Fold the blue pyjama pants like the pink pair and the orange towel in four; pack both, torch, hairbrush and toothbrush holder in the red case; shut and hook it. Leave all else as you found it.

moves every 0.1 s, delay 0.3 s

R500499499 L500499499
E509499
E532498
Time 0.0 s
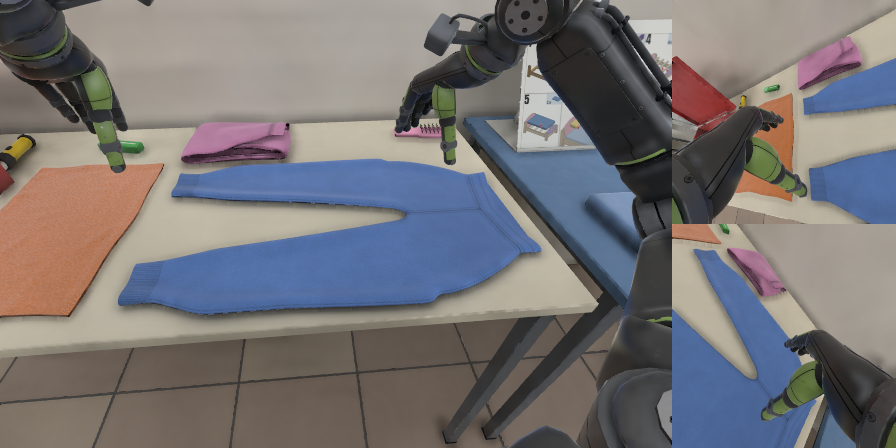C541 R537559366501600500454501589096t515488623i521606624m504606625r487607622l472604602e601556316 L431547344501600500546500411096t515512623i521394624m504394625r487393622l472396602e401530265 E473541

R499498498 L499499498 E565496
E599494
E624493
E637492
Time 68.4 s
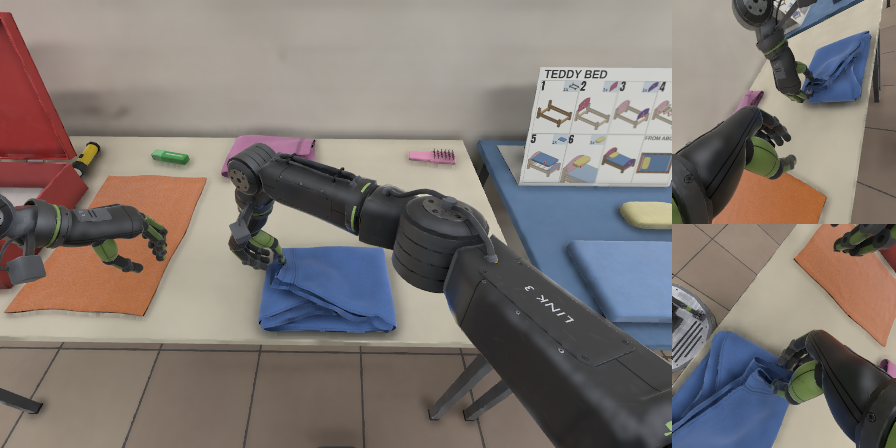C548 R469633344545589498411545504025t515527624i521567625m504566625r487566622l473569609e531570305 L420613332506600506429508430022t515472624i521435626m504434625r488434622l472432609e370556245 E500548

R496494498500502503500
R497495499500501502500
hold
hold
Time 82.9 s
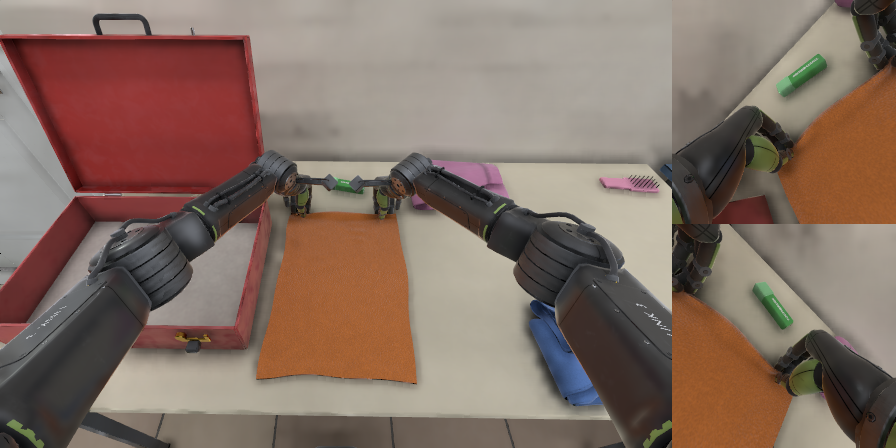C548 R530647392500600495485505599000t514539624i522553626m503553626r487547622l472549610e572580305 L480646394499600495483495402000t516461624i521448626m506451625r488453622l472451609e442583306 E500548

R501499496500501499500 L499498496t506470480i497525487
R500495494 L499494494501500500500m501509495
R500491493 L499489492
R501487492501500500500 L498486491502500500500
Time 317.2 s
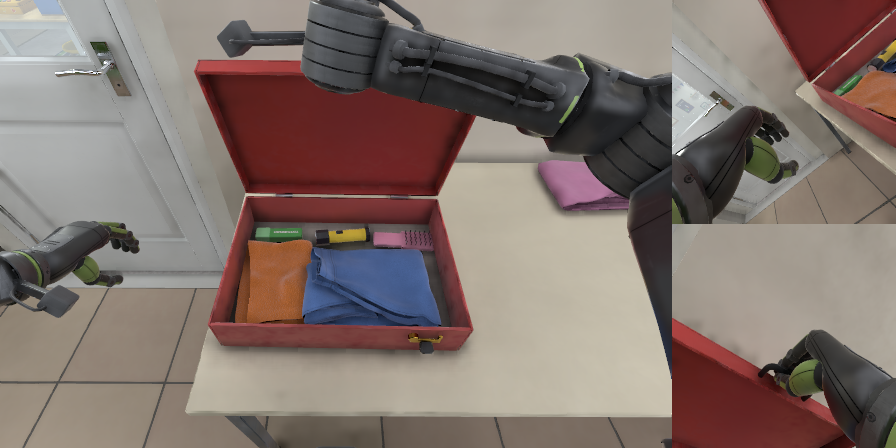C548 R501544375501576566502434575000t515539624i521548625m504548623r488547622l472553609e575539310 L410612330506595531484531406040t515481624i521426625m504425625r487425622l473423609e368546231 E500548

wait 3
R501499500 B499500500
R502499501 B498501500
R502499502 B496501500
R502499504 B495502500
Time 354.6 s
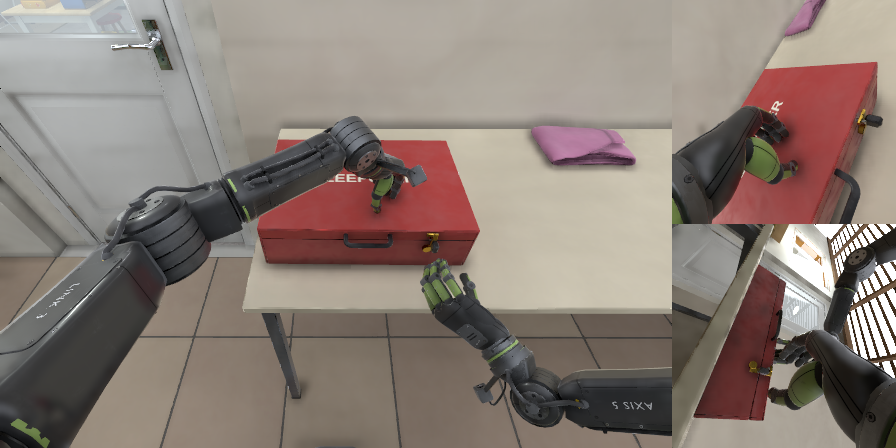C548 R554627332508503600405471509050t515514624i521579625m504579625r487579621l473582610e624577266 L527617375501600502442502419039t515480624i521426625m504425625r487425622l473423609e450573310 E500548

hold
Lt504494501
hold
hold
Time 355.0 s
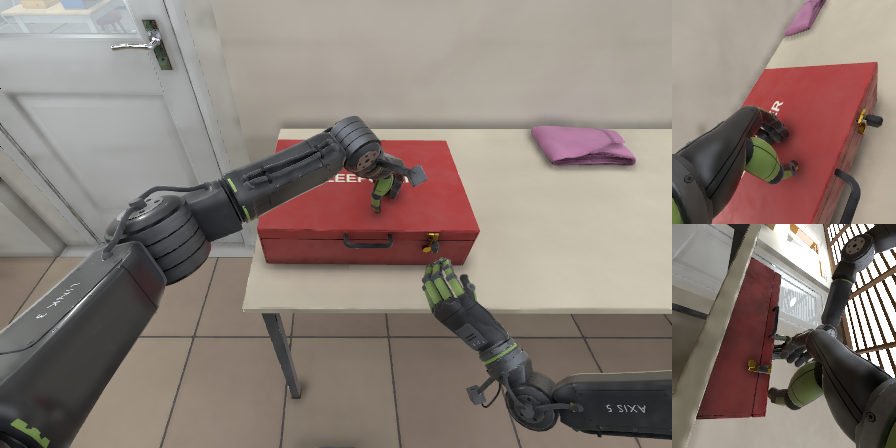C548 R554627332511503599407466511050t515514624i521579625m504579625r487579621l473582610e624578266 L527617375501600502442502419040t515481624i521426625m504425625r487425622l473423609e450573310 E500548

R499500501
hold
hold
Lt503495499
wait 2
R502497497t500489500i500512500m500511500r500512500l500508499 L499502499502499499500t504506500i500489500m500490500r500490500l500490500
R505494492t500480500i500518500m500520500r500517500l500516496 L498491498502499498500t504522500i500477500m500478500r501482501l499479497
R507490489500500501500i500517500r500515500 L496480497503499497500t503529499i500477500m500477500r501482500l499480496
R507488487500501502500r500510500 L493472494504498497500t498520499r500485499l500489496
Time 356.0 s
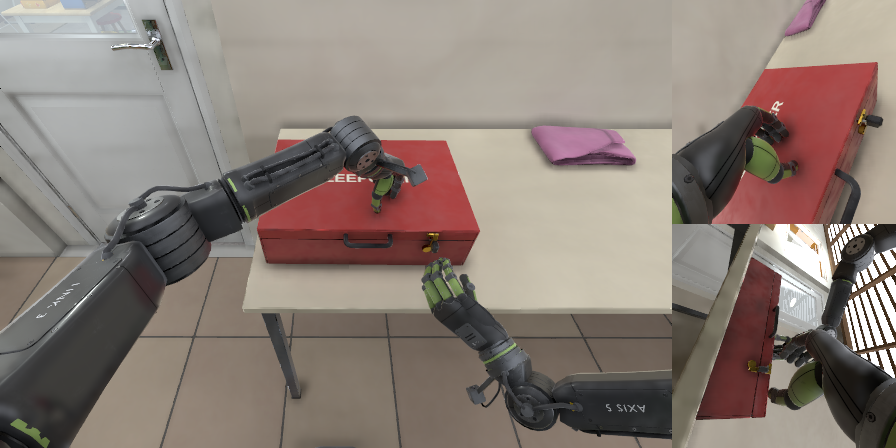C548 R554627332511503599407466511051t515514624i521579625m504580625r487580621l473582609e624578266 L527617374501600502442502418040t515480624i521426625m504425625r487425622l473423609e450573310 E500548

R507488488499502503500e506490493 L489476492504498498500t497507500
R507489491498503504500i500501500 L487481491504497498500t497500500
R508489495498504504500 L484486490503497498500
R508490495499504504500 L480488488502497498500
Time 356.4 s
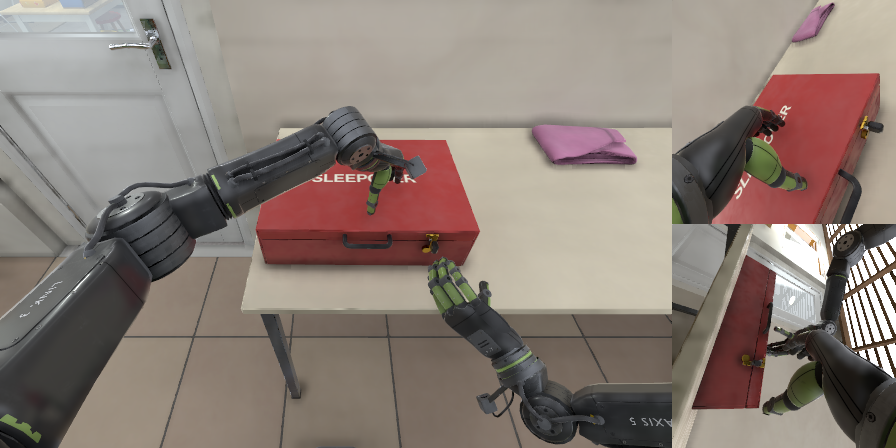C548 R557624327511504599407465512089t515495624i521598626m504598625r487597621l473597606e626575260 L525611373504600505444506417089t518506624i521402625m504402625r488405622l472402605e444572309 E500548

R508490495499504505500 L475489486502497498500
R507491495499503505500 L472489483503497498500
R506491495499503505500 L468491481503497499500e465500491
R506491495498504505500 L465491480503497499500
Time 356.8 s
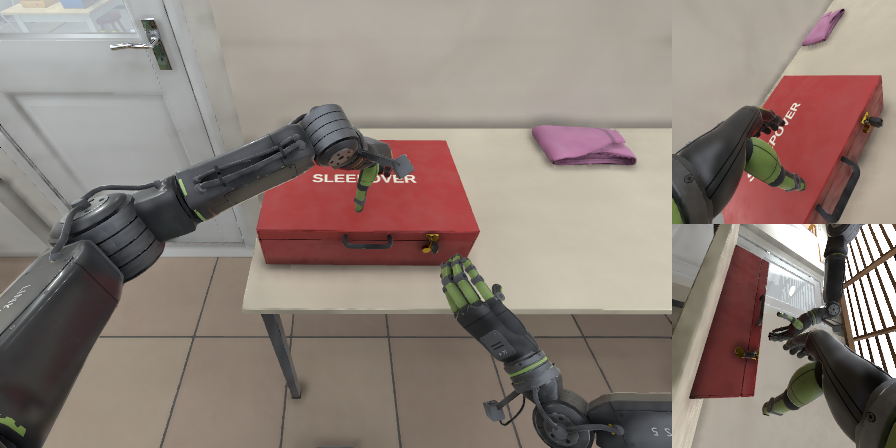C548 R561620325516507598410460518090t515494624i521599626m504599625r487600621l473597606e628572258 L519604369506599510448512416090t515505624i521401625m504400625r487401621l473404606e435572309 E500548

R506492496498504504500 L461492478502497498500
R506492497499504504500 L458494475502497498500
R505492498499503505500 L454496473502497499500
R505493498498503505500 L451496472503497499500
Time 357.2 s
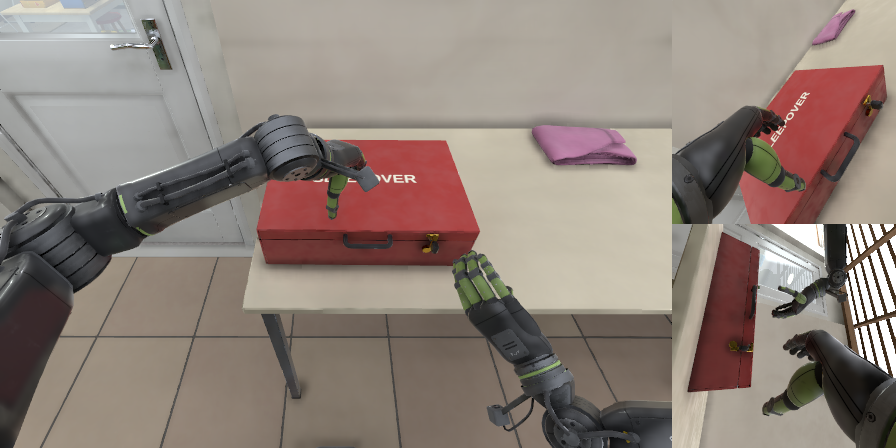C548 R565616323521512597415453524090t515494624i521599626m504599625r487600621l473597606e630570255 L504600361508598516453518414090t515506624i521401625m504400625r487401621l473404606e420573305 E500548

R504495498498503504500 L453497473502498499500e455495467
R502496498499503503500 L458498476501498499500e460493467
R502497499499503502500 L467499481501498499500e470494472
R502498499500502502500 L477500486501499499500
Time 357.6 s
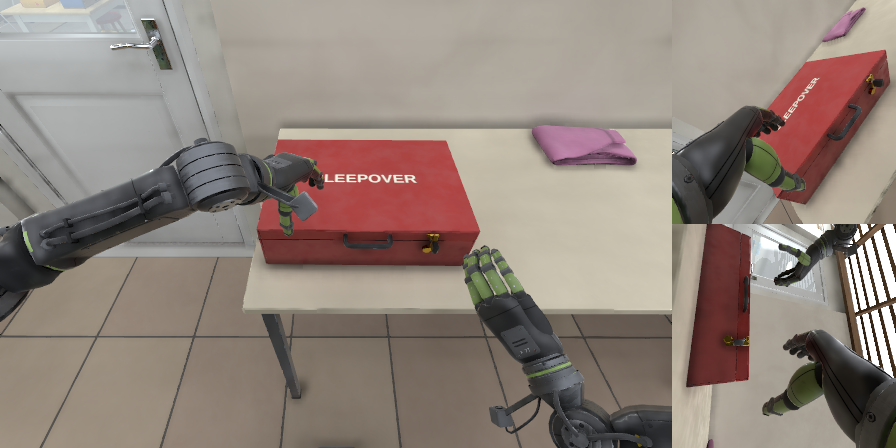C548 R568614323525516596420448530090t515494624i521599626m504599625r487600621l473597606e631568252 L484598350510597521457523413090t515506624i521401625m504400625r487401621l473404606e401574294 E500548

L488499493
hold
hold
hold
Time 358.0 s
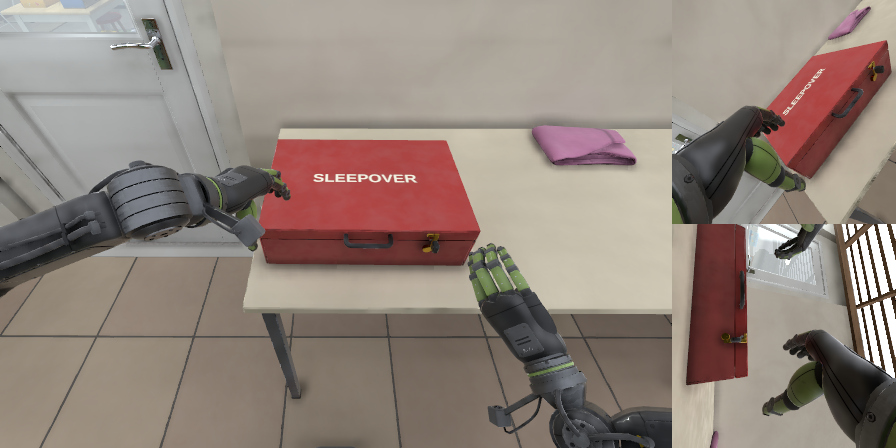C548 R569613322528518594423445533090t515494624i521599626m504599625r487600621l473597606e632568252 L472598343511597523460526412090t515506624i521401625m504400625r487401621l473404606e387572282 E500548

hold
R499499499
L499499499
hold
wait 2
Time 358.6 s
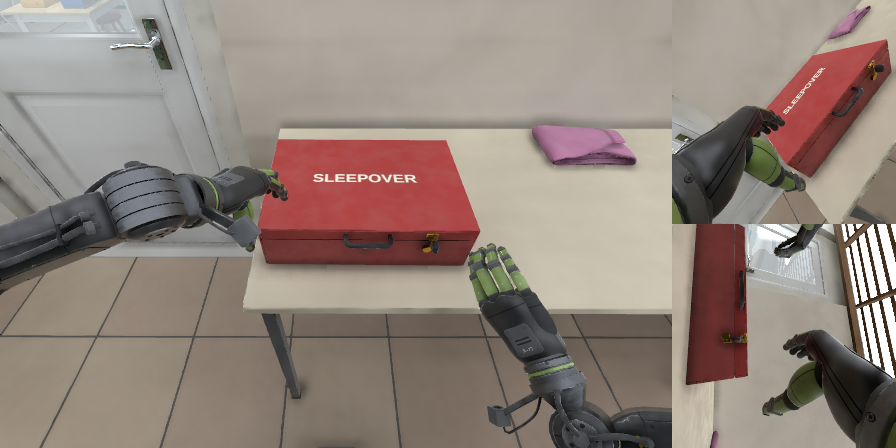C548 R569613322528518595423445533090t515494624i521599626m504599625r487600621l473597606e632568252 L471598343511597523459525412090t515506624i521401625m504400625r487401621l473404606e386571281 E500548

hold
R500498498 L498499499
hold
hold
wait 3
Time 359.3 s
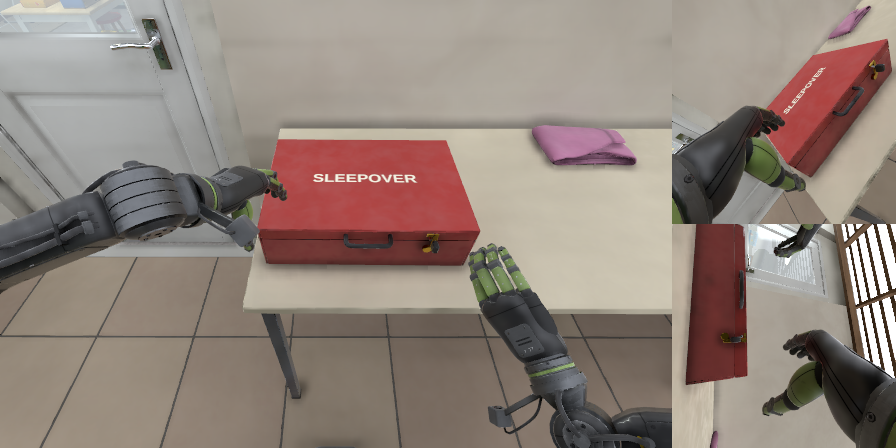C548 R569613322528518595423445533090t515494624i521599626m504599625r487600621l473597606e632568252 L471598343511597523459525412090t515506624i521401625m504400625r487401621l473404606e386571280 E500548

hold
hold
hold
hold
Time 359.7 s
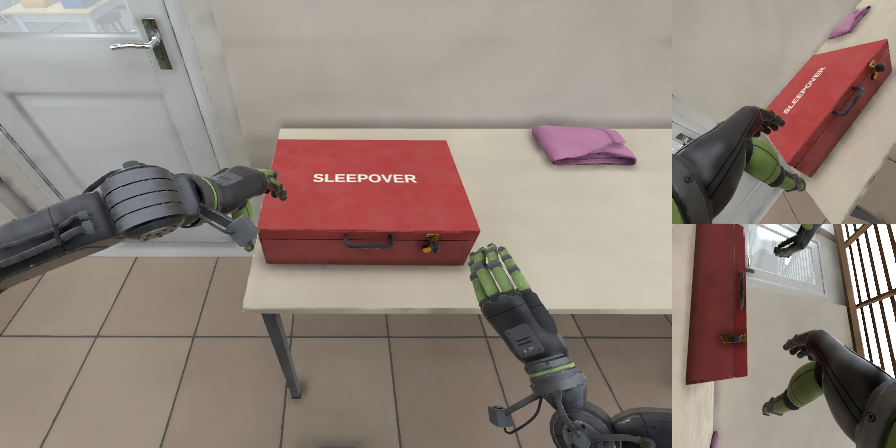C548 R569613322527518595423445533090t515494624i521599626m504599625r487600621l473597606e632568252 L471598343511597523459525412090t515506624i521401625m504400625r487401621l473404606e386571280 E500548

hold
hold
hold
hold
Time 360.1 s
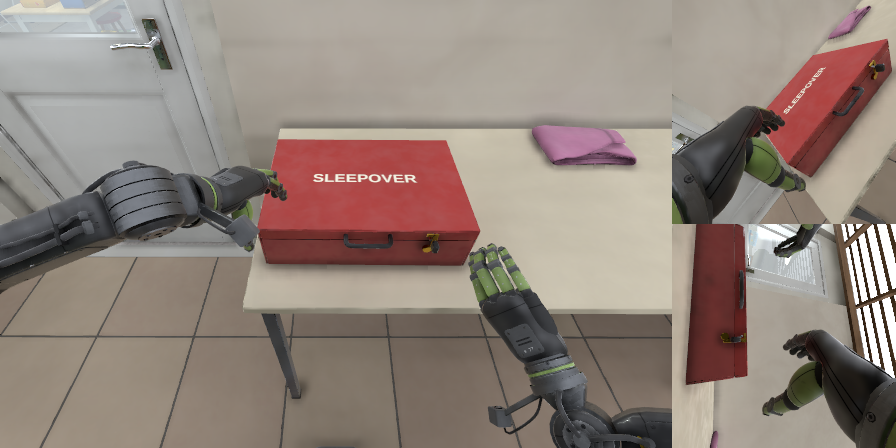C548 R569613322527518595423445533090t515494624i521599626m504599625r487600621l473597606e632568252 L471598343511597523459525412090t515506624i521401625m504400625r487401621l473404606e386571280 E500548

done
